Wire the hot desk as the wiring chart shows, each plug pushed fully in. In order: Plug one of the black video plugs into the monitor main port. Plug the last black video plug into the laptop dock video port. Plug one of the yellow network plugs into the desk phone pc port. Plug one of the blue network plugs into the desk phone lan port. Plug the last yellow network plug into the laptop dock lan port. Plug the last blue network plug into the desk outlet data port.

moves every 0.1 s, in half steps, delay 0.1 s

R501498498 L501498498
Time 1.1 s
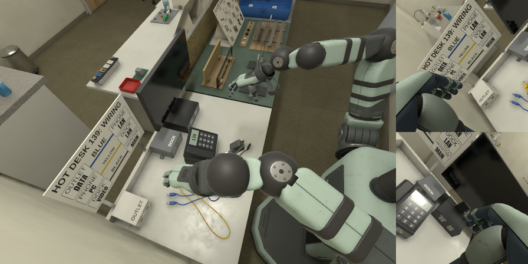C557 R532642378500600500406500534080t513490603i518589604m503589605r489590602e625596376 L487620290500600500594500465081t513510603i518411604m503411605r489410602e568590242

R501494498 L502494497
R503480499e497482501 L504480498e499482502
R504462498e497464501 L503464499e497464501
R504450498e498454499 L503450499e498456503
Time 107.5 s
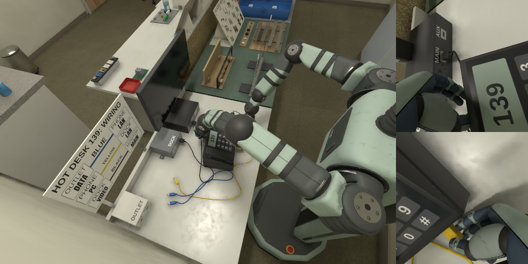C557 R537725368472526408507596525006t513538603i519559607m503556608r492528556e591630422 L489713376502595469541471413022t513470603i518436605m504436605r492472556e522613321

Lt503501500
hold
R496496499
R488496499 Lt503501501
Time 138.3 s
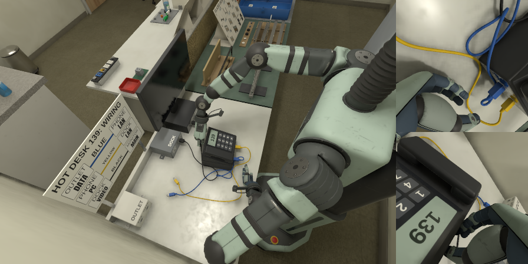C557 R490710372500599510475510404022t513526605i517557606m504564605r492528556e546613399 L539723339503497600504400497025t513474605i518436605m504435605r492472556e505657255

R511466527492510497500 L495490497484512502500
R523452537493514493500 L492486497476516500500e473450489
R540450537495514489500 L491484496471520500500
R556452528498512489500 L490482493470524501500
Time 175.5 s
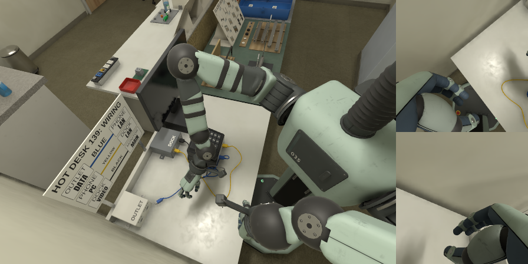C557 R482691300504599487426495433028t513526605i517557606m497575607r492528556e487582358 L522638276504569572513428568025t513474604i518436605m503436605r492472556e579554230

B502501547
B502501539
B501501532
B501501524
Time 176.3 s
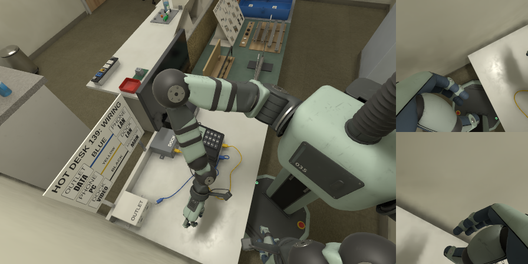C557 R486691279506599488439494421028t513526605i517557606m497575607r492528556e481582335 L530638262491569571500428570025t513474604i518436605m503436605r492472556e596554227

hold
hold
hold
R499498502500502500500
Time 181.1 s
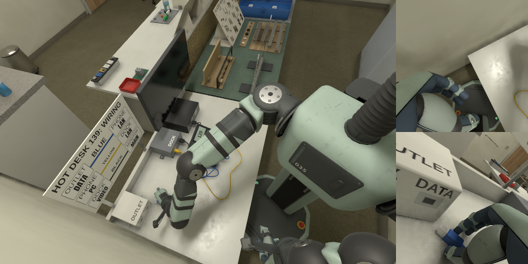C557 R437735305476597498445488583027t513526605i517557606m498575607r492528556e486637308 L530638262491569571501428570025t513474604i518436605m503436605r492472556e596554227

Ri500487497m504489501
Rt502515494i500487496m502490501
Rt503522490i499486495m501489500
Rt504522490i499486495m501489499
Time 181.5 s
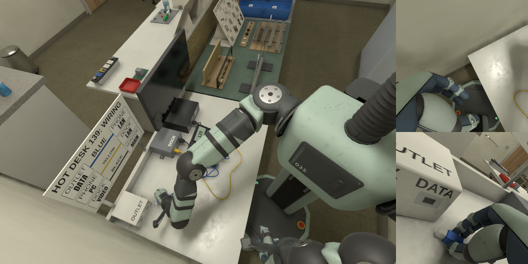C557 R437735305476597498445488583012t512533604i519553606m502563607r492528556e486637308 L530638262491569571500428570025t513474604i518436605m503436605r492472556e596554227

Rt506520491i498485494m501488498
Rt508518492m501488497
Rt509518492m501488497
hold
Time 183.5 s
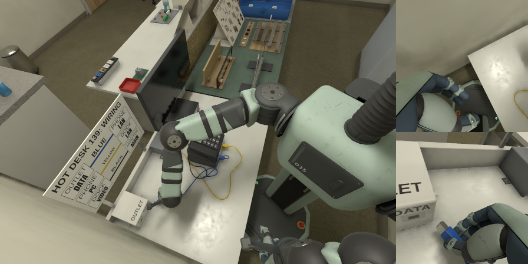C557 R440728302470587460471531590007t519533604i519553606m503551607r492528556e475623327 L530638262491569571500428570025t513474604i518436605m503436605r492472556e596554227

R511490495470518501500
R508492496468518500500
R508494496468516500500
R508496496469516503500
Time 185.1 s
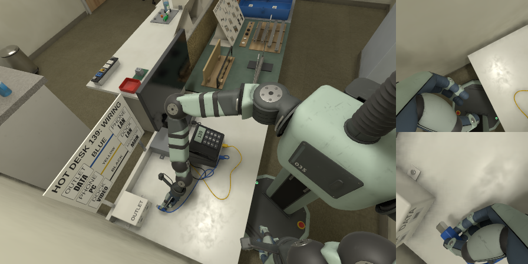C557 R443724294438531428506593535007t519533604i519553606m503551607r492528556e474628360 L529638262491569571500428570025t513474604i518436605m503436605r492472556e596554227

R505494479471518504500
R503494481478514504500
R501494484483512503500
R504496491491506503500
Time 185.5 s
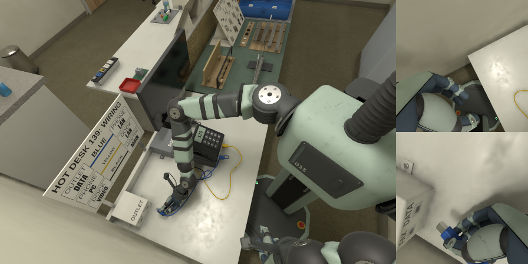C557 R443722290428515432508599514007t520533604i519553606m503551606r492528556e475633360 L529638262491569571500428570025t513474604i518436605m503436605r492472556e596554227

hold
hold
R502498501500500500500
R499500502502498501500
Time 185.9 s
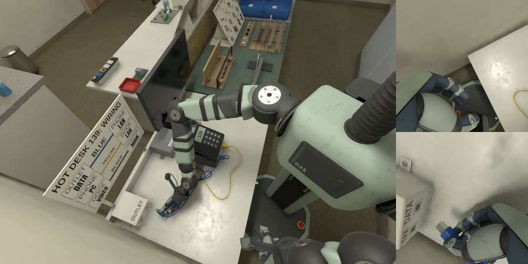C557 R443722289426512434507599510007t520533604i519553606m503551606r492528556e475634359 L529638262491569571500428570025t513474604i518436605m503436605r492472556e596554227

R488508507504488508500
R478518512506478516500
R471522514507474519500
R470520516507474519500
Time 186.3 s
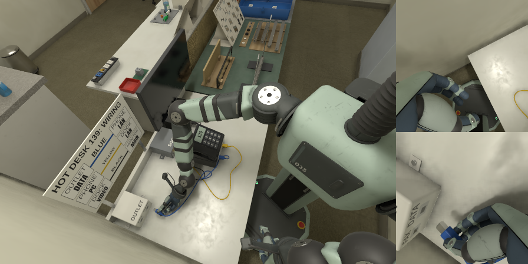C557 R440725291433508427498599513007t520533604i519553606m503551606r492528556e475635359 L530638262491569571500428570025t513474604i518436605m503436605r492472556e596554227

R474514514504480515500
R478508512503486509500
R488502507
R496498502501498503500
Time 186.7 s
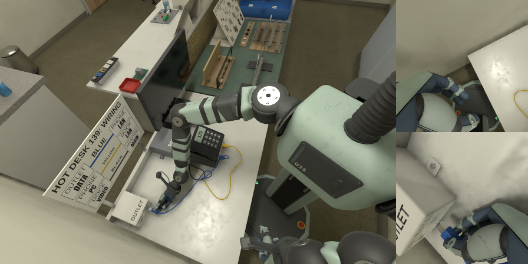C557 R434728293442505418487598515006t520533604i519553606m503551606r492528556e476638357 L529638262491569571500428570025t513474604i518436605m503436605r492472556e596554227

hold
R503500499
hold
R499498502502500501500
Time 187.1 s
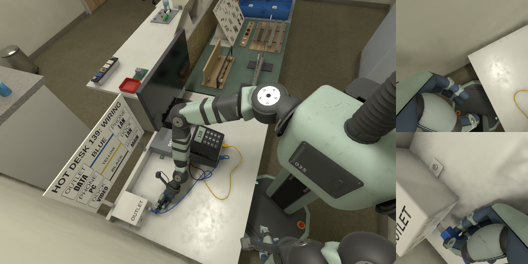C557 R434728293443504418486598515006t520533604i519553606m503550606r492528556e476639357 L529638262491569571500428570025t513474604i518436605m503436605r492472556e596554227

R496498502
R492498504501500503500
R492498504
R492498504
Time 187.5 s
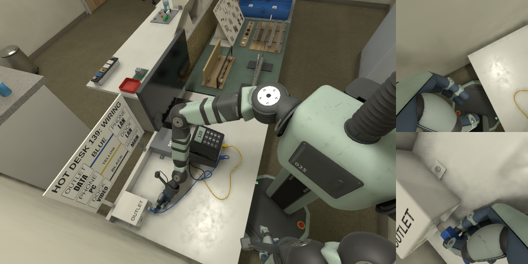C557 R432728294443504418485598516006t520533604i519553606m503550606r492528556e476639357 L529638262491569571500428570025t513474604i518436605m503436605r492472556e596554227

R492498504
hold
hold
hold
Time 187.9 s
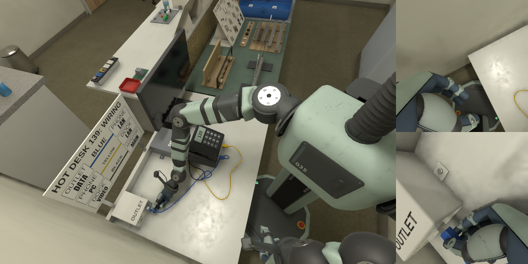C557 R432728294443504418485598516006t520533604i519553606m503551606r492528556e476639357 L530638262491569571501428570025t513474604i518436605m503436605r492472556e596554227

R489496505498500499500
R483496508499500497500
R481496507500502500500
R485496504501506503500
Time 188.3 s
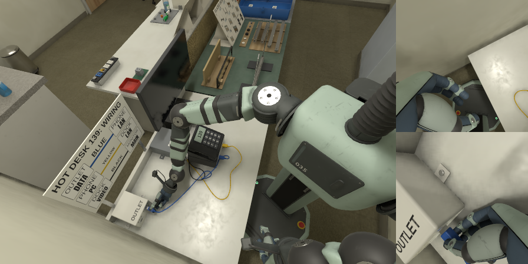C557 R430728294444505418486598515007t518532604i518553606m503551606r492528556e476638357 L530638262491569571501428570025t513474604i518436605m503436605r492472556e596554227

R483492503498508496500
R483490503495506489500
R483488508494498491500
R484490513496490495500
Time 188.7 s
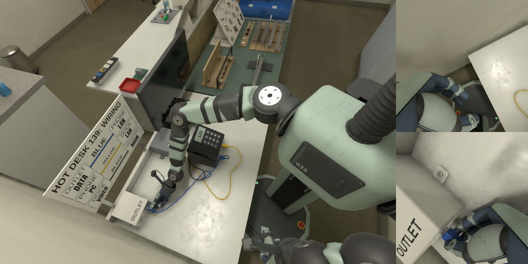C557 R430727294442507419492599514007t517532604i518553605m503551607r492528556e476638358 L530638262491569572501428570025t513474604i518436605m503436605r492472556e596554227

R484494516501488506500
R487498513503490514500
R488502507505500518500
R488504504506510516500
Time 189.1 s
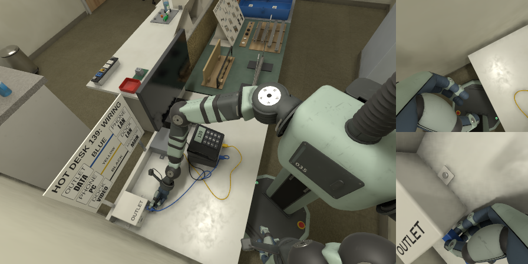C557 R429727295449505414487598514007t517532605i518553605m503551606r492528556e476638359 L530638262491569571500428570025t513474604i518436605m503436605r492472556e596554227

R488500499503516507500
R487496498498516499500
R487492501496508495500t499522490
R489490505496500492500t498522490
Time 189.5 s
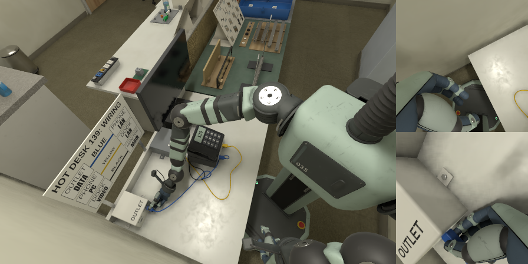C557 R429728295442505419487598516007t517531605i518552605m503550606r492528556e476639357 L530638262491569571501428570025t513474604i518436605m503436605r492472556e596554227

R495494504498498499500t496522490
R502498501502498508500m500494498
R507496497t496522490
R509496497501500506500
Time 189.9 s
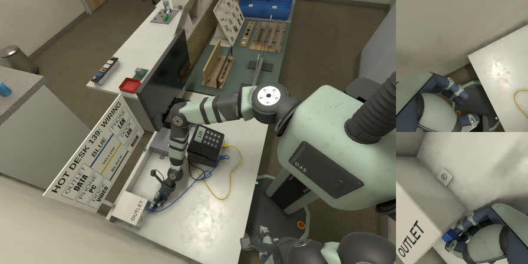C557 R429727295443505418486598515007t515532604i518553605m503551607r492528556e476638358 L529638262491569571500428570025t513474604i518436605m503436605r492472556e596554227

R509496497e502506504
R509496497501500503500
hold
hold
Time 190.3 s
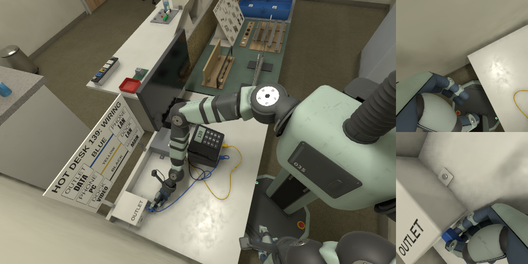C557 R429727295443504418485598516007t516533604i518553606m503552607r492528556e476639359 L529638262491569571500428570025t513474604i518436605m503436605r492472556e596554227

Rt498503498i500500499m500507500
Rt496491500i500508500m500509500
Rt495487499i499507499m500508499
R506500499t495486499i499508499m500508498
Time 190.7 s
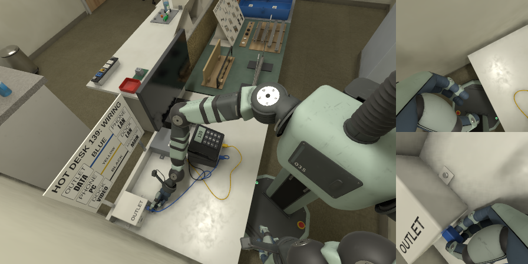C557 R429727295443504418484597516015t514530604i518559606m503556606r492528556e476639359 L530638262491569571501428570025t513474604i518436605m503436605r492472556e596554227

Rt500498500i500507500m499509499
Rt502505501i501503501m498511501
Rt503507501i501500501m497515502
Rt502505500i500498500m496516502
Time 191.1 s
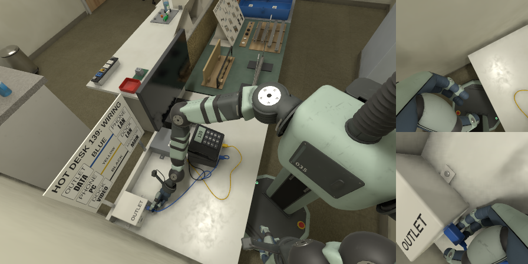C557 R429726294443504418484597516025t512525604i518566606m503560606r492528556e476638359 L530638262491569571501428570025t513474604i518436605m503436605r492472556e596554227

Rt501503500m496516502
Ri500499500m496515501
Rm498511500
Rm499506499
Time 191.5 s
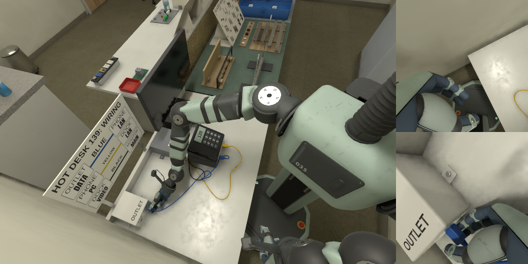C557 R429725294443504418484597516024t514528604i518564606m501567609r492528556e476638359 L530638262491569571501428570025t513474604i518436605m503436605r492472556e596554227

R510510507m500505499
R524508526
R536498543
R536464543508496503500m499506500
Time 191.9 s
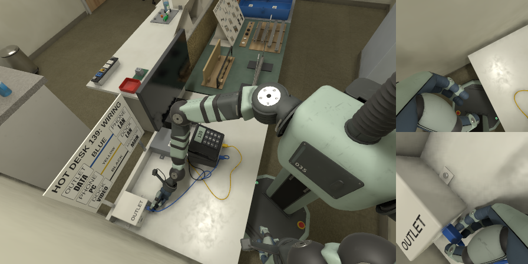C557 R431725297443504418484597516023t514529604i518564606m502566608r492528556e476638360 L529638262491569572500428570025t513474604i518436605m503436605r492472556e596554227

R528424526515494510500
R529400510519490515500t500499500
R539398502520488516500t499499500
R548404496521488519500t499498500
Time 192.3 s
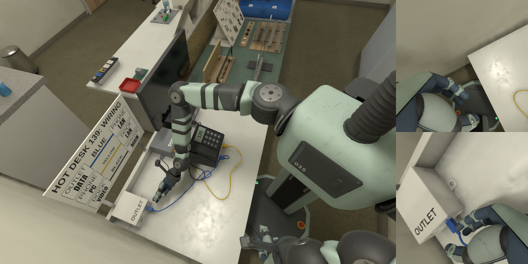C557 R437710302447510416476593526027t514528604i518564606m501572608r492528556e477626372 L529638263491569571500428570025t513474604i518436605m503436605r492472556e596554227

R552410494521488522500
R548422496521486522500
R541436496521486522500
R527462496519488518500
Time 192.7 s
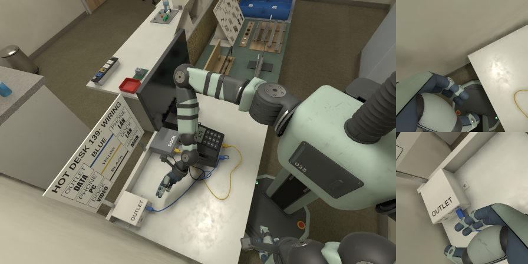C557 R448692302453516413459583537028t513527604i518564606m501572608r492528556e482618384 L530638262491569571500428570025t513474604i518436605m503436605r492472556e596554227

R513482499513492513500
R506494499507496507500
hold
hold
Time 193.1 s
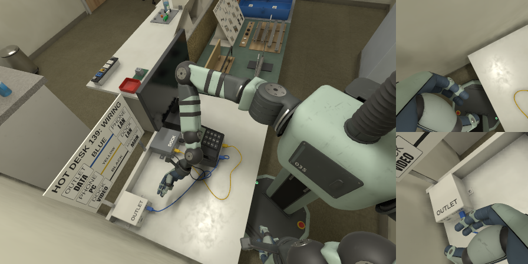C557 R450689301456520412450576542028t513527604i518564606m501572608r492528556e484617387 L529638262491569571500428570025t513474604i518436605m503436605r492472556e596554227

hold
hold
hold
hold
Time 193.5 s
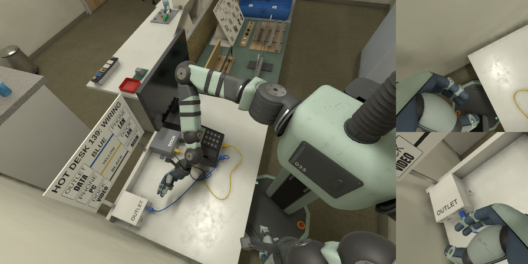C557 R450689301456520412450576542028t513527604i518564606m501572608r492528556e483617386 L529638262491569571500428570025t513474604i518436605m503436605r492472556e596554227

hold
hold
hold
hold
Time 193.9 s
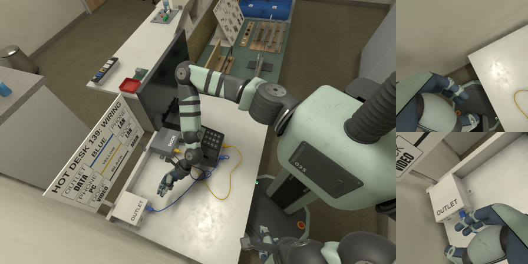C557 R450689301456520412450576542028t513527604i518564606m501572608r492528556e483617386 L529638262491569571500428570025t513474604i518436605m503436605r492472556e596554227

hold
hold
hold
hold
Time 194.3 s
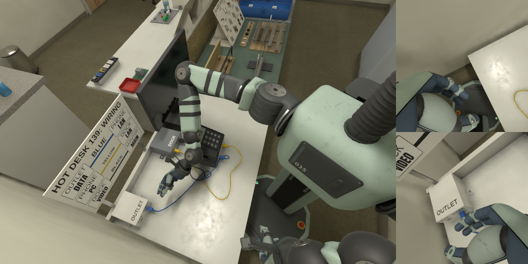C557 R450689301456520412450576542028t513527604i518564606m501572608r492528556e483617386 L529638262491569571500428570025t513474604i518436605m503436605r492472556e596554227

hold
hold
hold
